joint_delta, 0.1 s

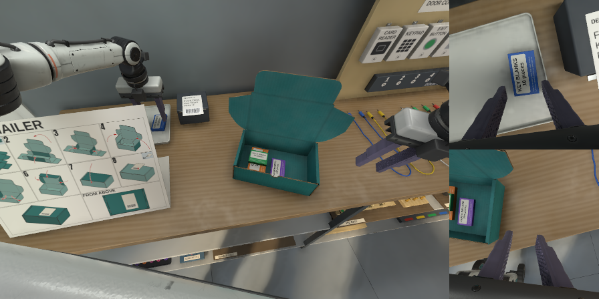R joints 84 67 -83 111 86 -79 50, 466 -295 162, 19 12 -98, -9 -99 -14, 40. L joints 89 34 -113 48 103 -67 25, 629 365 59, 10 3 -99, 22 -98 0, 60. Torso joints 393. Base. Head 10 52. Camera 144 13 555, 61 11 -79, 17 -98 0

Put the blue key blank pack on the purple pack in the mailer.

L486504501506494515505500 B500500500 E499499
